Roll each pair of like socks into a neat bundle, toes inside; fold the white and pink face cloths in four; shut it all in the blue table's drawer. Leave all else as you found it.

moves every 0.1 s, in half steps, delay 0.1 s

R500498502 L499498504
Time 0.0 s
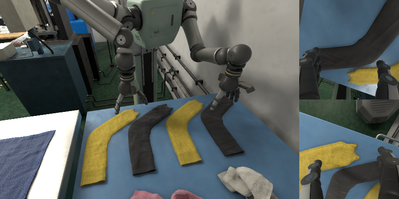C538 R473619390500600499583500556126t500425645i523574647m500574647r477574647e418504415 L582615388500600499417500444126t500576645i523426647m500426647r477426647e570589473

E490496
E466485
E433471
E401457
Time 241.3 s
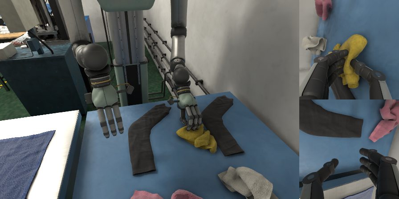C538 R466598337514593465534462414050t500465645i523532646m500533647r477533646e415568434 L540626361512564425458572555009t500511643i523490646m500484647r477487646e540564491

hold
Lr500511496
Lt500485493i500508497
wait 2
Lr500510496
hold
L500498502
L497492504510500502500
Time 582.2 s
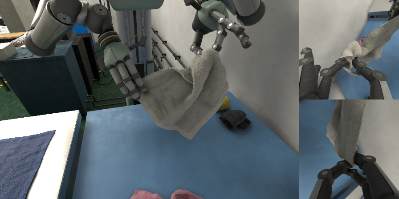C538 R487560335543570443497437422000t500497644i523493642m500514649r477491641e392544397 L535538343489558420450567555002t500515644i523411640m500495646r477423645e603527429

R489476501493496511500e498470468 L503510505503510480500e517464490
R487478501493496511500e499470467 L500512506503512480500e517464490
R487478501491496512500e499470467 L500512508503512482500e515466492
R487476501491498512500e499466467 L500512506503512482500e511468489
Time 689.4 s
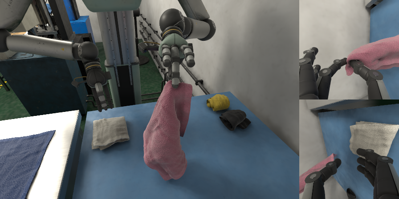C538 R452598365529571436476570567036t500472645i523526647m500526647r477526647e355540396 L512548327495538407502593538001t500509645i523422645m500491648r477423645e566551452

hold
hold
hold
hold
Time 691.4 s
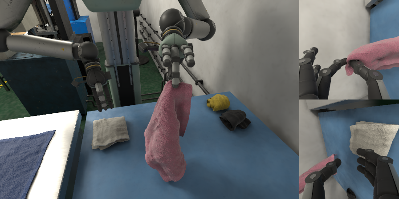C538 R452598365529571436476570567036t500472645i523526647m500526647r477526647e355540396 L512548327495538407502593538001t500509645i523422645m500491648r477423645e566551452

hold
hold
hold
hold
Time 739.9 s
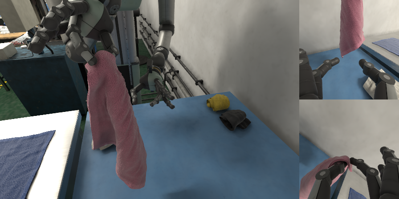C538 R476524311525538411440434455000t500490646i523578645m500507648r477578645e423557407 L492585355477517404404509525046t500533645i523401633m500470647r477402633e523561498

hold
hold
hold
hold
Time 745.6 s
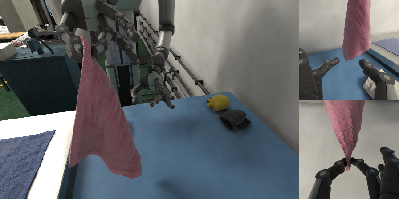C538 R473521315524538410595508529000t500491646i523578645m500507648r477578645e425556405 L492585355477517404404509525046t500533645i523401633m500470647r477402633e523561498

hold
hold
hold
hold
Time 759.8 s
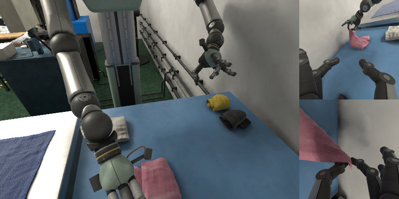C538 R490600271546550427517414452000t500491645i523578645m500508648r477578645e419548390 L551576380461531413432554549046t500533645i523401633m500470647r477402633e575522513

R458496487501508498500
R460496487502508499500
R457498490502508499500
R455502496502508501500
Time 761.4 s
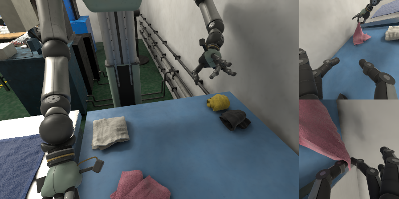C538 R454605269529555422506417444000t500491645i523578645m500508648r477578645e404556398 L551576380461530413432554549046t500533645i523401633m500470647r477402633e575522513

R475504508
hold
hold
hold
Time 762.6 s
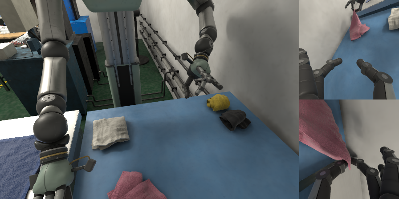C538 R450606270527556422505418443000t500491645i523578645m500508648r477578645e402557400 L535586363469545416452569555034t500527645i523402634m500475647r477399631e574537496

L452522456504504476500i500498498
L454522456504502476500
L454522456504502476500
L454524456506504479500
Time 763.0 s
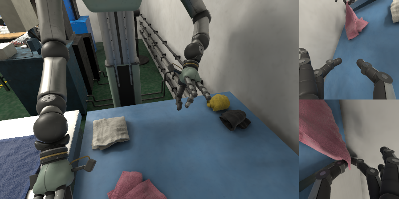C538 R450606270527556422505418443000t500491645i523578645m500508648r477578645e402557400 L525591353476553419466574558034t500527645i523404635m500475647r477398629e568547485

L454528454505504481500
L460530456505506481500
L460534458505506483500
L462534458504506485500
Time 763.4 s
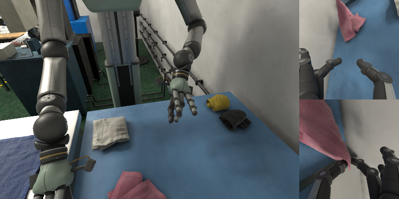C538 R450606270527556422505418443000t500491645i523578645m500508648r477578645e402557400 L516598343480559422479576562034t500527645i523404635m500475647r477397629e560555472

L460534458507506483500
L462534457507506483500
L462534457504506485500
L460534456505506483500e468508433
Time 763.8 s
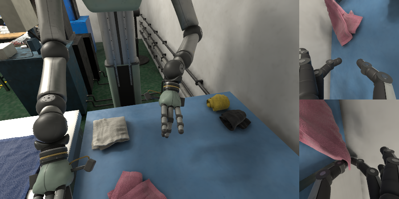C538 R449606270527556422505418443000t500491645i523578645m500508648r477578645e402557400 L508606333484564425492575566034t500527645i523404635m500475647r477397629e552560459

L462534458507506483500
L462534458507506483500
L462534458504506485500
L465530460504506485500
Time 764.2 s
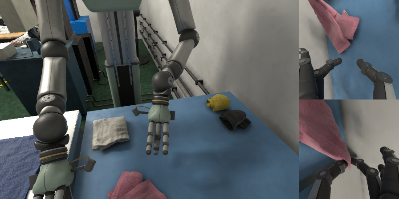C538 R449606270527556422505418443000t500491645i523578645m500508648r477578645e402557400 L499615323489569429504572569034t500527645i523404635m500475647r477397629e545561446

L480518476
L491504494
L499498504
hold
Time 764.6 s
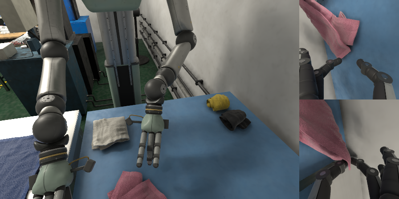C538 R449606270527556422505418443000t500491645i523578645m500508648r477578645e402557400 L497617320491571430508571570034t500527645i523404635m500475647r477397629e542560441

hold
hold
R502484507498500499500 L498498506498494506500
R504470516496500501500 L497494510498488514500
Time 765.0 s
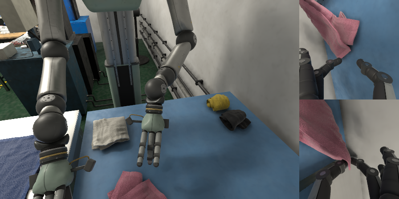C538 R450605270527556421505418443000t500491645i523578645m500508648r477578645e402557400 L497617320491570429506571570034t500527645i523404635m500475647r477397629e541561442

R505464520496498501500 L496494514497486518500
R505464520496498501500 L496494514497486518500
R504466518496498501500 L497494512497486518500
R504468516496498501500e487506509 L497494512497488518500
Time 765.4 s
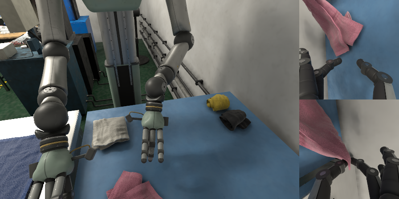C538 R451597274528553420507416446000t500491645i523578645m500508648r477578645e400560405 L496616322489568427489572569034t500527645i523404635m500475647r477397629e539563446

R504466516496500501500e487504509 L497496510495486517500
R505466518496500501500 L495496511495486517500
R505466518494498500500 L497494512497486518500
R505466520 L497494512497486518500
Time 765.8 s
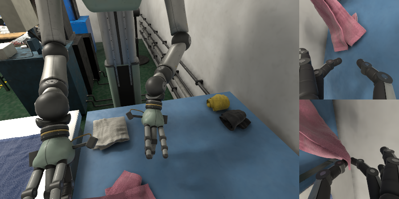C538 R452591277528551418508414449000t500491645i523578645m500508648r477578645e397561408 L495615324488564424472571565034t500527645i523404635m500475647r477397629e537564451

R505466518496498501500 L497494512498486516500
R506466516496498501500 L497494512498486516500
R504468518496500501500 L495496511497486518500
R504466518494500500500 L495496511495488517500
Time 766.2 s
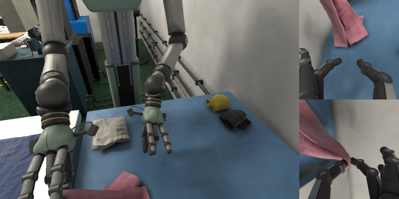C538 R453584281528548417509413452000t500491645i523578645m500508648r477578645e396562411 L495614326488562422456567560034t500527645i523404635m500475647r477397629e533566456

R505466518 L497496512497488518500
R507466519496498501500 L495496511497488518500
R507466519 L492496512497490518500
R505466518496500501500 L492496512497490518500
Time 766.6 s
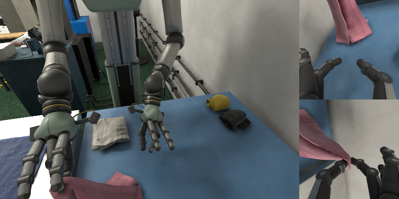C538 R454577284529546416510411455000t500491645i523578645m500508648r477578645e395563413 L493614328486558420443561554034t500527645i523404635m500475647r477397629e530567460

R507466519 L493496511497490518500
R507468521496498499500 L493498511497490518500e492502512
R507468521496498501500 L493498511497490518500
R507468519 L492498512497490518500
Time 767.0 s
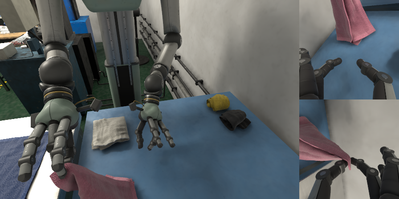C538 R456570288529543415510410458000t500491645i523578645m500508648r477578645e394564415 L492613330485555418431554549034t500527645i523404635m500475647r477397629e528567464

R507466519496500501500 L492496512497490518500
R507466519 L493496511497490518500
R507466521496498501500 L493498511497490518500
R507466519 L493498511497492518500
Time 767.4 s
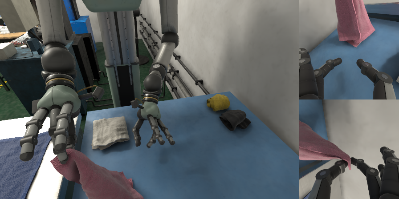C538 R457563292530541414511409460000t500491645i523578645m500508648r477578645e393564416 L490613332484551416421544542034t500527645i523404635m500475647r477397629e525568467

R507468519496500501500 L492498512497490518500
R507466519 L492496512497490518500
R507466521496498501500 L492496512497490518500
R507466519 L493496511497490518500
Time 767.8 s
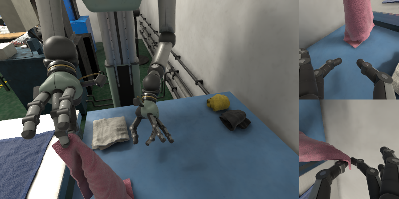C538 R459556295530539413512408463000t500491645i523578645m500508648r477578645e393564416 L489613334483547414413533535034t500527645i523404635m500475647r477397629e521568471

R507468519496500501500 L491498510497490520500
R507470519 L493498511497492518500
R503480513498500499500 L496498507499494510500
hold
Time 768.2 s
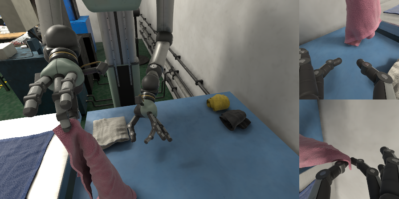C538 R460550299530538412512407464000t500491645i523578645m500508648r477578645e392564416 L488612336483544412407523530034t500527645i523404635m500475647r477397629e518568474

hold
hold
R501498502
hold
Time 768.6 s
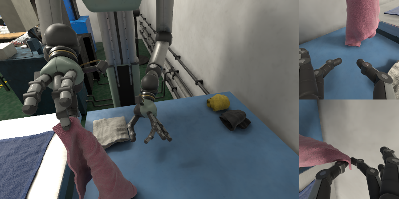C538 R460551299530538412512407464000t500491645i523578645m500508648r477578645e392564416 L488612336483544412407523529034t500527645i523404635m500475647r477397629e517568474

L501498502
hold
hold
hold
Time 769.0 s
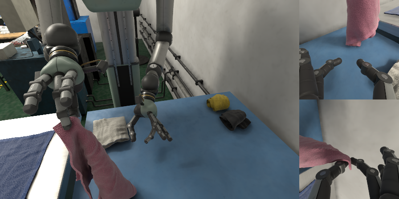C538 R460550299530537412512407465000t500491645i523578645m500508648r477578645e392564416 L488612336483544412407523529034t500527645i523404635m500475647r477397629e517568474

hold
hold
hold
hold
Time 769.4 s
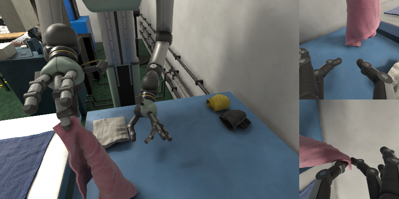C538 R460550299530537412512407465000t500491645i523578645m500508648r477578645e392564416 L488612336483544412407523529034t500527645i523404635m500475647r477397629e517568474

hold
hold
hold
hold
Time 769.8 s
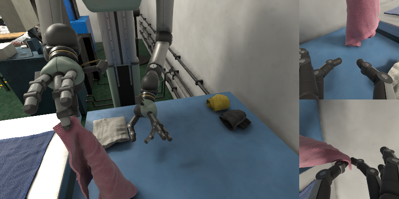C538 R460550299530537412512407465000t500491645i523578645m500508648r477578645e392564416 L488612336483544412407523529034t500527645i523404635m500475647r477397629e517568474

hold
hold
hold
hold
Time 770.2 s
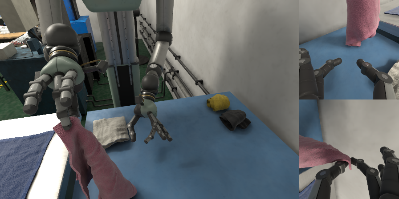C538 R460550299530537412512407465000t500491645i523578645m500508648r477578645e392564416 L488612336483544412407523529034t500527645i523404635m500475647r477397629e517568474

hold
hold
hold
hold
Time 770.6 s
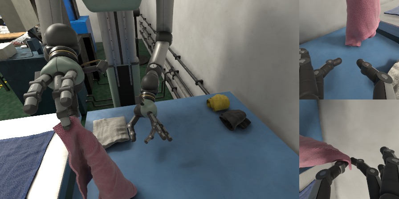C538 R460550299530538412512407465000t500491645i523578645m500508648r477578645e392564416 L488612336483544412407523529034t500527645i523404635m500475647r477397629e517568474

hold
hold
hold
hold
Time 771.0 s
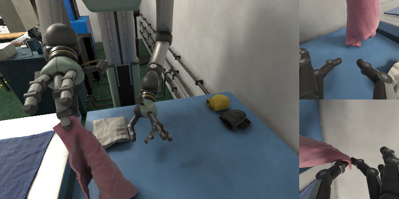C538 R460550299530537412512407465000t500491645i523578645m500508648r477578645e392564416 L488612336483544412407523529034t500527645i523404635m500475647r477397629e517568474

hold
hold
hold
hold
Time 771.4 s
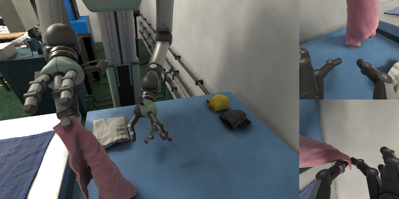C538 R460550299530537412512407465000t500491645i523578645m500508648r477578645e392564416 L488612336483544412407523529034t500527645i523404635m500475647r477397629e517568474

hold
hold
hold
hold
R513496506 L491498504495498497500
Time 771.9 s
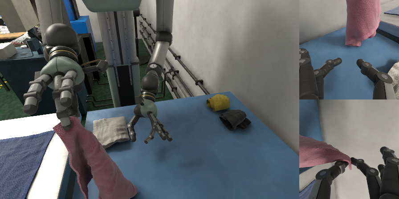C538 R460550299530537412512407465000t500491645i523578645m500508648r477578645e392564416 L488612336483544412407523529034t500527645i523404635m500475647r477397629e517568474

R527496509498502499500 L484498506491496494500
R531496508498504499500 L479500507490494491500
R531494508498506499500 L480500505490494491500
R530494510 L480500505490494491500
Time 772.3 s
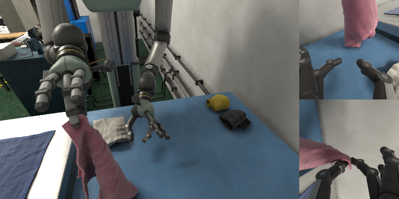C538 R465550300529537411511407465000t500491645i523578645m500508648r477578645e396563414 L484612336488540409408529525034t500527645i523404635m500475647r477397629e513568475

R532496511498504499500 L480498505490494491500
R531496508498504499500 L480500505490494491500
R531496508500504500500 L479500507490494491500
R530494510500504500500 L479500507490494491500
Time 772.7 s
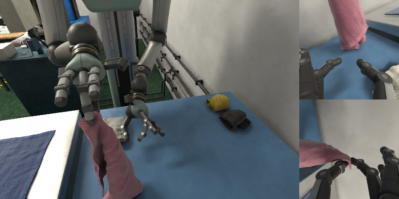C538 R472549301526536410510407466000t500491645i523578645m500508648r477578645e401563412 L480612337494533406409537518034t500527645i523404635m500475647r477397629e507567475

R530494510498504499500 L480500505490494491500
R530496510498504499500e527492485 L480500505490494491500
R531494508498504499500 L480500505490494491500
R531496508500504500500 L480498505489494493500
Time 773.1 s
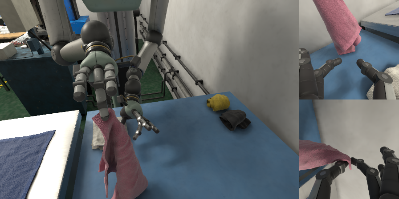C538 R479549303523535409509406466000t500491645i523578645m500508648r477578645e407561409 L476612338501526404411544511034t500527645i523404635m500475647r477397629e502567474

R528496510500504500500 L480498505489494493500
R519496507 L489498503493496494500
hold
L499498502
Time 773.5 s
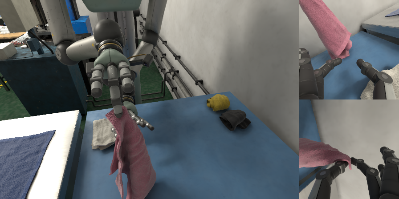C538 R484548304521535409508406466000t500491645i523578645m500508648r477578645e412560408 L473612338505521402413549506034t500527645i523404635m500475647r477397629e498566473

hold
hold
hold
hold
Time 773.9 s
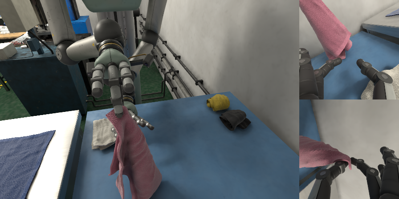C538 R484548304522535409508406466000t500491645i523578645m500508648r477578645e412560408 L473612338505521402413549506034t500527645i523404635m500475647r477397629e498566473

hold
hold
hold
hold
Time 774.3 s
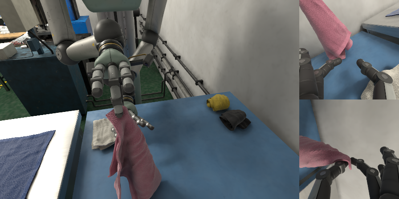C538 R484548304522535409508406466000t500491645i523578645m500508648r477578645e412560408 L473612338505521402413549506034t500527645i523404635m500475647r477397629e498566473

hold
hold
hold
hold
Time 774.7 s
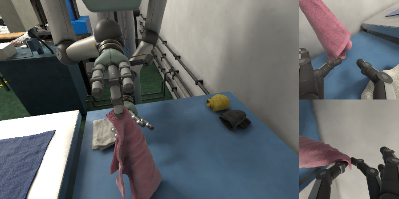C538 R484548304522535409508406466000t500491645i523578645m500508648r477578645e412560408 L473612338505521402413549506034t500527645i523404635m500475647r477397629e498566473

hold
hold
hold
hold
